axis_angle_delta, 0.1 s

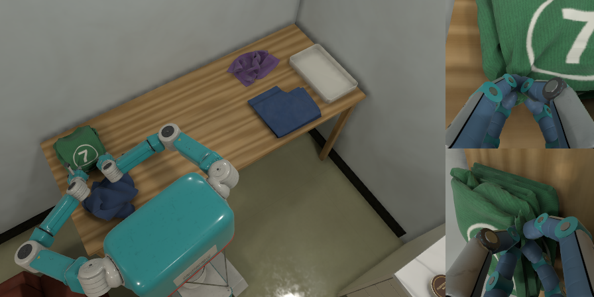R 582 17 842, 78 -4 -62, -35 80 -49, 1, tips 0 -3 123, 13 0 118, 0 11 117, -4 0 127. L 597 146 843, 77 -16 -62, 32 -75 58, 0, tips 0 4 122, 5 0 125, 0 -9 122, -14 0 119. Base. Camera -362 79 2351, 36 -31 -88, -65 -76 0

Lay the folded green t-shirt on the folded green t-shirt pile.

right position: -0.3 0.0 -0.4; rotation: -0.14 0.99 0.00 0.6; gripper: 0.0; thumb: 0.0 3.3 -3.2; index: -3.3 0.0 -3.0; middle: 0.0 -3.0 -2.6; ring: 5.0 0.0 -5.9
left position: -0.5 0.1 -0.7; rotation: 0.31 0.95 0.02 1.3; gripper: 0.1; thumb: 0.0 -3.0 -2.8; index: -4.1 0.0 -5.3; middle: 0.0 4.1 -4.3; ring: 3.4 0.0 -2.9
base: 0.0 0.0 0.0
